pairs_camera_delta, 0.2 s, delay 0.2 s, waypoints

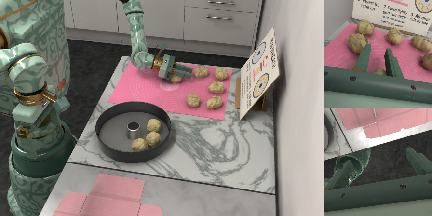R -287 69 941, 1 77 64, -26 62 -74, 110. L 113 -148 1620, 96 26 0, -17 63 -76, 30. Base. Camera 964, 0 -77 -64

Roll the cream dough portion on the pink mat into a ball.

R: position x=+0 y=-1 z=+0 rotation rx=-0.4 ry=-0.1 rz=+0.4 | L: position x=-39 y=+38 z=-50 rotation rx=+0.4 ry=-0.6 rz=+0.4 | base forward=+0 left=+0 turn_left=-0.1
